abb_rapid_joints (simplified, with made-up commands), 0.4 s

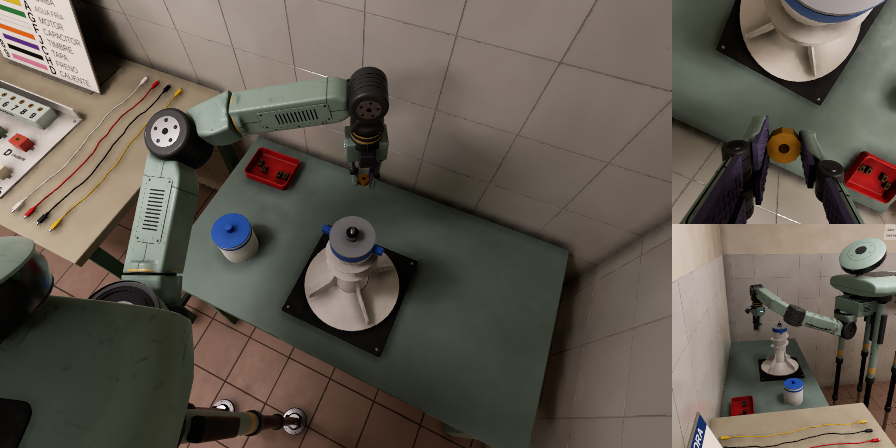R joints -5 110 80 87 71 100 -94, 628 -354 325, 0 0 -100, -15 99 0, 25. Torso joints 610. Base. Camera 129 -365 1029, 47 8 -88, 11 -99 -3
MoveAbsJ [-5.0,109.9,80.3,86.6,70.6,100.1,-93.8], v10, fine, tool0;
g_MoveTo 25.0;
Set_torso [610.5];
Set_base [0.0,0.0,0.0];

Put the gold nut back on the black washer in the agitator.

MoveAbsJ [-7.3,117.6,74.6,96.6,60.1,100.6,-145.4], v300, fine, tool0;
g_MoveTo 19.4;
Set_base [-0.1,-0.1,0.0];
